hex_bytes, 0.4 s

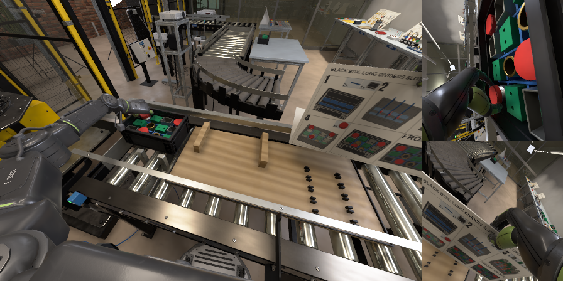R 532 158 355, 3 99 10, 28 -10 96, 0, tips 13 41 123, 21 55 124, 4 52 125, -10 43 56, -22 42 51. L -371 479 643, -24 77 59, -93 -1 -36, 30, tips 14 -16 124, 15 -77 125, 7 -45 63, -10 -43 56, -22 -42 51. Base. Head 10 47. Camera 555, 0 73 68, 100 0 0

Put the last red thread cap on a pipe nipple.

800800800800800800FFF8008008008008008008008008008008008008008008008107FA81D800800800D5B7F68938197F0781815800800800800800800800800800800800800800800
